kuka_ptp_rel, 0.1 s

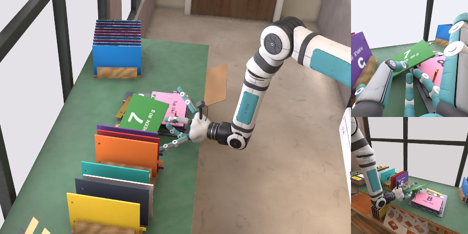R joints 36 82 91 157 77 -32, 660 -313 88, 97 -22 -12, -23 -53 -82, 19, tips 0 -17 147, 113 -37 129, 10 14 147, -10 14 147, -113 -36 129. Torso joints 841. Base. Camera 462 920 1076, 11 -78 -61, -98 -19 6

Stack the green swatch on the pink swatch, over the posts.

PTP_REL {A1 -0.34, A2 0.70, A3 -1.03, A4 0.25, A5 -0.37, A6 0.62}
GRIP(18.9)
